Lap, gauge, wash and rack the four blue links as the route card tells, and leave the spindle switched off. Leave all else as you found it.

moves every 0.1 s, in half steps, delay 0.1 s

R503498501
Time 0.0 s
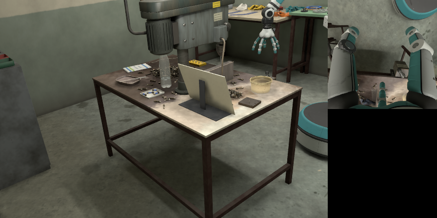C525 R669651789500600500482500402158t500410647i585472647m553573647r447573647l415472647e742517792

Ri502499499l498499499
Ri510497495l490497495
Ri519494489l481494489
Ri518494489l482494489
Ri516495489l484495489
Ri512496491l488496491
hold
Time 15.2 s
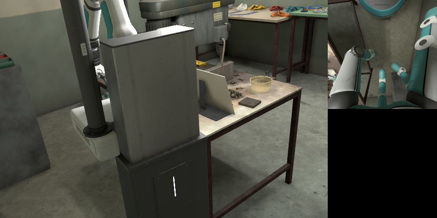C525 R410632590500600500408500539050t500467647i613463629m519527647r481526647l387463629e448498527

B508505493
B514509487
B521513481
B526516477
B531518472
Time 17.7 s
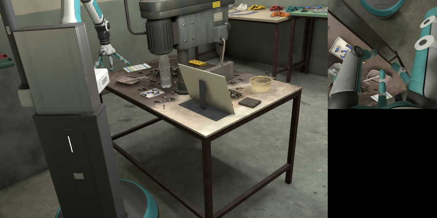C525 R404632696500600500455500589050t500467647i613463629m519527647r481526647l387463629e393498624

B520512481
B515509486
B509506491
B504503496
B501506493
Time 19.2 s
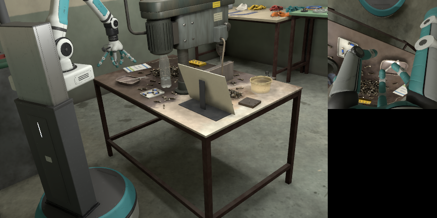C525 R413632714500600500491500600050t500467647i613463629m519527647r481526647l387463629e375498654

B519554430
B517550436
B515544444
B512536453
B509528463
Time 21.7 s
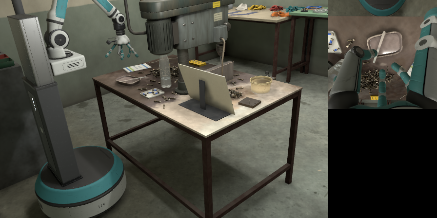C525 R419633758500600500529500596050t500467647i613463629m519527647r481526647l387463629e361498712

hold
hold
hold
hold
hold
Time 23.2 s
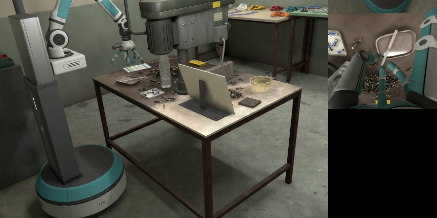C525 R430642746499600499531501595026t500479646i613463629m512517647r488517647l387463629e370501716

R556544424499502498500t500501500i500501500m499499500r501499500l500501500
R556546422497502499500i500501500m499499499r501498499l500501500
R556546424497504499500t500505497i498501502m496495497r503495497l502501502
R555546424t500499500i502499498m501500500r499500500l498499498
R555544424497502499500t500503498i501499498m498498499r502498499l499499498
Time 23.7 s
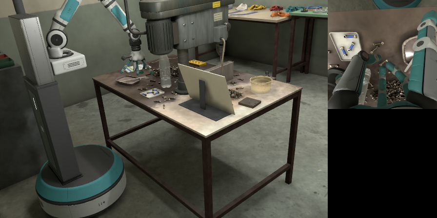C525 R446655725499600498534502594017t500483644i610465632m509513645r490513645l390465632e386509711

R556544424497502499500t500506498i498500501m497496498r503496498l502500501
R555544426497504499500t500509495i494502505m495494496r505494496l506502505
R552544429t500507497i494502505r504495497l506502505
R548538435t500493504i504499497m504505503r497505503l496499497
R534528452499502498500
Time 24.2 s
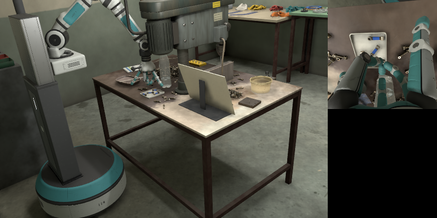C525 R461668705499600497536503593005t500491641i602467638m507509642r493508642l398467638e400521703

R519516470i506498495l494498495
R508506487i504499496l496499496
Ri504498496m500501501r499501501l496498496
Ri504498496l496498496
Ri503499497l497499497
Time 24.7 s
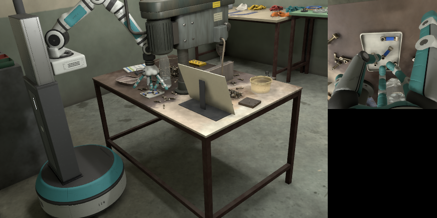C525 R465671699500600497536503593021t500482646i610464631m511515646r489515646l390464631e405527699

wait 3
R498498501
hold
R498498501
hold
hold
R496506499499502498500
R496516499501502497500
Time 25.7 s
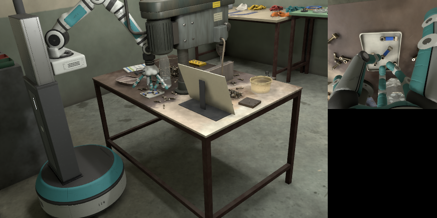C525 R465671699500600497537503593021t500482646i612463629m511515647r489515647l387463629e405526699

R496524499501502497500
R497526499
R497522499499500498500
R500514500
hold
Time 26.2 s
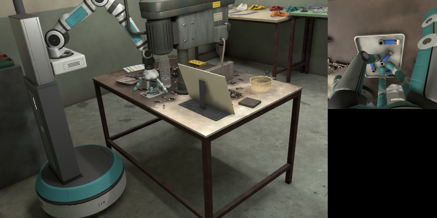C525 R465678699502600497538502593020t500482646i612463629m511514646r489515646l387463629e407530699

R497504499
Rt500501500m500500501r500500501
Rt500504501m498498501r502497501
hold
Rt500505500m497497501r503496500
Rt500506500m497497500r503496500
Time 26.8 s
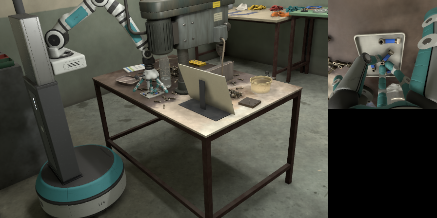C525 R465678699502600497538502593013t500485647i612463629m509512646r491512647l387463629e407530699

Rt500506500m497496500r503496500
Rt500501499m499500500r500499500
Rt500504496i499500501m497497497r502496497l501500501
Rt500509494i495501504m495494495r505493495l505501504
Rt500511493i494502505m494493494r506492494l506502505
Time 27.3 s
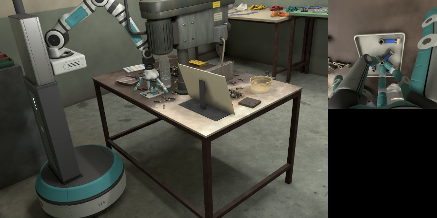C525 R465678699502600497538502593008t500488647i612464630m507509646r493509646l388463629e407530699

Ri494502505m495493495r505493495l506502505
Ri494502505l506502505
Ri494502505l506502505
Ri494502504l506502504
Ri494502504l506502504
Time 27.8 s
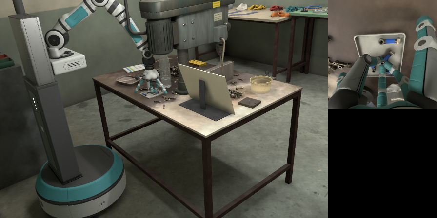C525 R465678699502600497538502593006t500489646i603466637m507509645r494509646l397466637e408530699

R496500499t500510495i494502504l506502504
R496492499i493502504l507502504
R494482502502504499500i493502504l507502504
R493468515502520499500t500510494i493502504l507502504
R488458532502538499500
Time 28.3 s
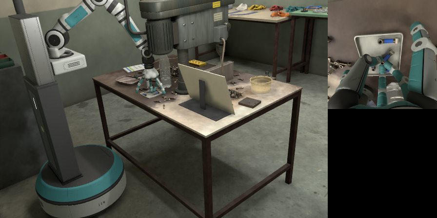C525 R464675700502600498541501591007t500488646i593469643m507509645r493509646l407469643e407529699

R481456555503558501500
R476458574503574501500
R477458588502576499500
R480460596502570499500
R484472601502560499500
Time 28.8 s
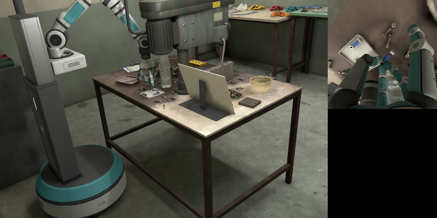C525 R459664719501600498586500552007t500489646i590470645m507509645r493509646l410470645e399521707

R487484604502550499500
R490492607502542499500
R490496607503536501500
R490500607504534501500
R490500607504534501500
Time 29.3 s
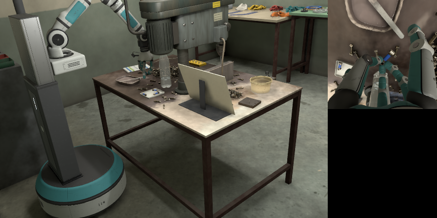C525 R456661748501600499599499511007t500489646i590470645m507509645r493509646l410470645e395520721

R490500607504532499500
R490500607502532499500
R492498608503534501500
R492500606504534501500
R496504605504534501500
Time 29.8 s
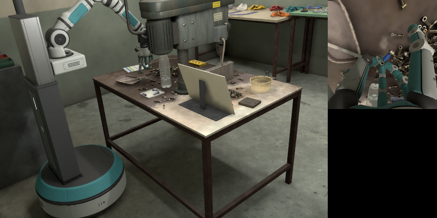C525 R454661776501600500598499482007t500489646i590470645m507509645r494509646l410470645e393527736

R502506605503536501500
R511512606500538500500
R516516604500538500500
R518518604502540499500
R520520601502540499500
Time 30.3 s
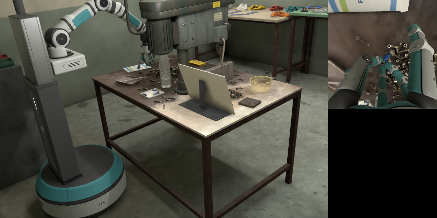C525 R456665809500600500584500446006t500489646i590470645m507509645r494509646l410470645e394542750

R518522589500534500500
R514524573500528500500
R509520545502518499500
R505514520502510499500
R504504505
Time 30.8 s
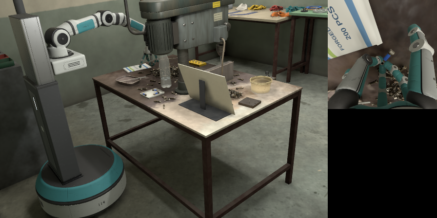C525 R459671828500600499568500427006t500489646i590470645m507509645r494509646l410470645e395567761

hold
hold
R499498496502500499500i499501500m496493496l501501500
hold
hold
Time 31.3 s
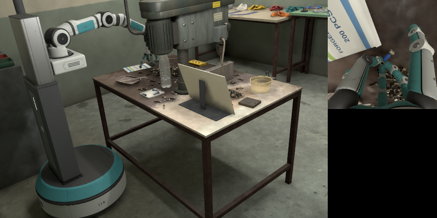C525 R460672829500600500566500425007t500489646i589471645m507509646r494509646l411471645e395569761

hold
hold
R501496497
hold
R501496496
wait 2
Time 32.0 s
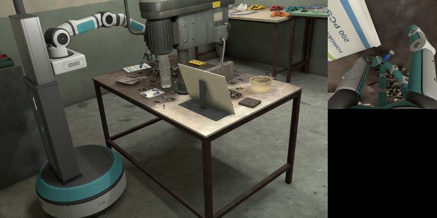C525 R460672829500600500566500425007t500489646i589471645m507509646r494509646l411471645e395569761

hold
R499506496500502500500
R499514496500504500500
R499520496500504500500
R498524494500504500500
R499522496
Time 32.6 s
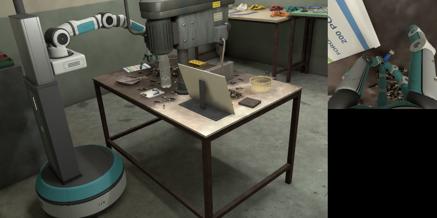C525 R460674829500600500565500424007t500489646i589471645m507509646r494509646l411471645e395571761

R499514496
R499506498
R499500498t500508496m497494497r503495497
Rt500503499m499498499r501498499
Rt500499500m500501500r500501500
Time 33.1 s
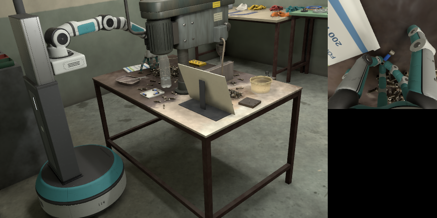C525 R460679829500600500564500423007t500489646i589471645m507509646r494509646l411471645e396574761

hold
Rt500499500m501501500r500500499
Rt500498500r499501500
Rt500496500m502503500r498502500
Rt500494500m503504500r497504500
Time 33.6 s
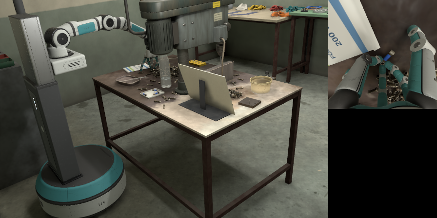C525 R460679829500600500564500423010t500487646i589471645m508511646r493511646l411471645e396574761

Rt500494500m503504500
Rm503504500r497504500
Rt500497501
Ri524492484m502502501r498502501l476492484
Rt500501500i523492485m499500500r500499500l477492485
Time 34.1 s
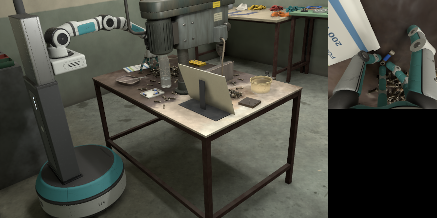C525 R460679829500600500564500423020t500482645i589471645m511515645r490515645l411471645e396574761

Rt500504498i515495490m497496498r503496498l485495490
Rt500508495i497501502m495493496r505493496l503501502
Ri494502505l506502505
Rt500504498i494502505m497496498l506502505
Rt500493504i508498493m503505503r496505503l492498493
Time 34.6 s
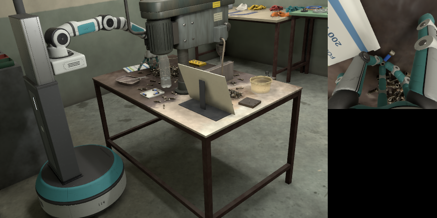C525 R460679829500600500564500423009t500488642i605466636m508511643r493510643l395466636e396574761

Rt500497503i506498495m501502502r498502502l494498495
Rt500502499i500500499m499498499r501498499l500500499
Rt500506497i494502505m497496498r503496498l506502505
Rt500496502i504499496m502503502r498503502l496499496
Rt500494504
